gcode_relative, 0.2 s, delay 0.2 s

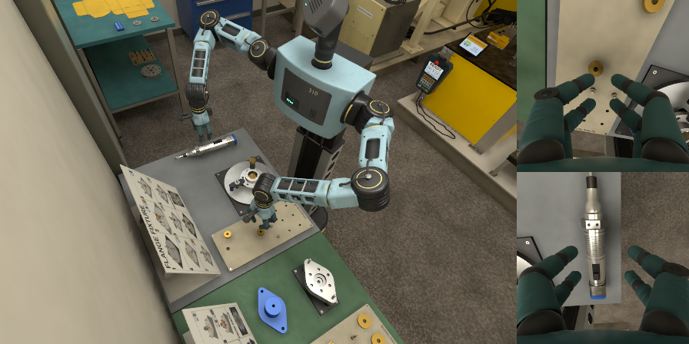R 317 -349 101, 0 0 -100, -36 -93 0, 59, tips 19 -38 131, 19 38 131, -19 37 131, -19 -38 131. L 435 120 84, 0 -1 -100, -1 -100 1, 19, tips 18 17 131, 19 -17 131, -19 -17 131, -19 17 131. Base. Camera 845 428 1079, -45 -38 -81, -69 72 5

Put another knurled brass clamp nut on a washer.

T1 G91 G1 X0.0 Y0.0 Z0.0 A0.0 B0.0 C0.0 S59.2
T2 G91 G1 X0.2 Y0.2 Z-3.9 A0.3 B0.0 C2.2 S18.4
